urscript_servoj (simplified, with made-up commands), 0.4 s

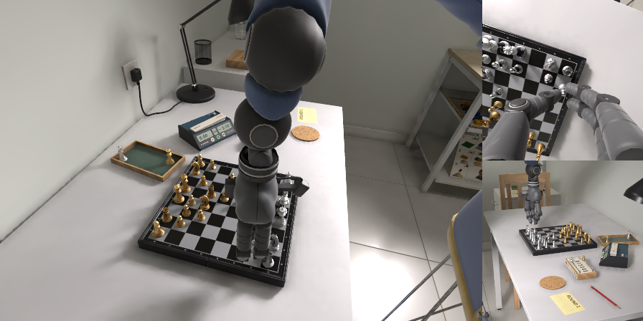R joints 118 15 -116 129 -60 10 90, 527 22 81, 0 0 -100, -35 94 0, 7, tips 0 -13 177, 15 14 179, -15 19 178. Torso joints 537. Camera 442 338 532, 26 -74 -62, -93 -36 4
servoj([2.0527, 0.2692, -2.0179, 2.2565, -1.0533, 0.1714, 1.5694])
rq_move(243)
set_thumb([0.000, -0.013, 0.177])
set_index([0.015, 0.014, 0.179])
set_middle([-0.015, 0.019, 0.178])
set_torso([0.537])

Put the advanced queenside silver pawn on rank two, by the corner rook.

servoj([2.0346, 0.2673, -2.0261, 2.2548, -1.0510, 0.1511, 1.5706])
rq_move(247)
set_thumb([0.000, -0.012, 0.177])
set_index([0.015, 0.012, 0.178])
